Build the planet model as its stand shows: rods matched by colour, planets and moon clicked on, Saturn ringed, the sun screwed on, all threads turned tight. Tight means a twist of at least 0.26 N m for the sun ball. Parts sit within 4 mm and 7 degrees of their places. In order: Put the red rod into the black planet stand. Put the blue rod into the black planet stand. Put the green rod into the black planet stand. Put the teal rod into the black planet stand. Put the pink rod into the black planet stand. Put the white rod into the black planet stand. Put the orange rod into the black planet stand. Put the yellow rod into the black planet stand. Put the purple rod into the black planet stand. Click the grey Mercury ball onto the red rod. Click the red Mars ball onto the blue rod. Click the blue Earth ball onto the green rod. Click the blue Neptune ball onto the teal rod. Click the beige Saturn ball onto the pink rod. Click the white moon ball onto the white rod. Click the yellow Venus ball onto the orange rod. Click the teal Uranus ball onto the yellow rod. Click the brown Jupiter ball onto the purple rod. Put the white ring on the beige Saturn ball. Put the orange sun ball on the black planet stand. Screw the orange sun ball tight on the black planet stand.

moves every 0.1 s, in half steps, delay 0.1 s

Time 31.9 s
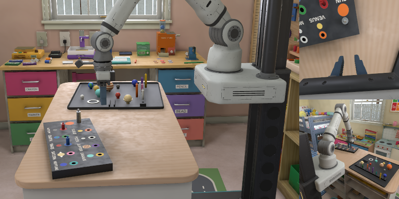C517 R460612611500600499483501599028e514482631

R542498603
R543498602500502500500
R543500600
R543500600502502499500
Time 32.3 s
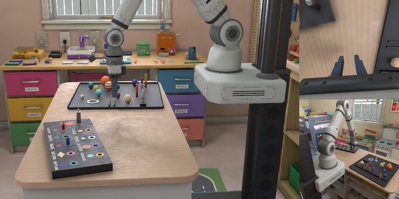C517 R469611633500600499485501599028e517475643

R543498600502502499500
R543498600
R541500601502502499500
R541500601
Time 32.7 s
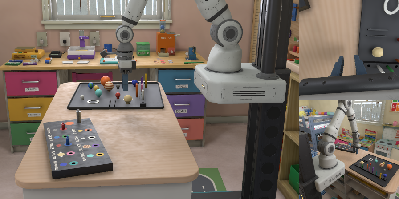C517 R477610652500600500486500599028e521471655

R543500602500502500500
R543502602500502500500
R541506601
R538514596502502499500
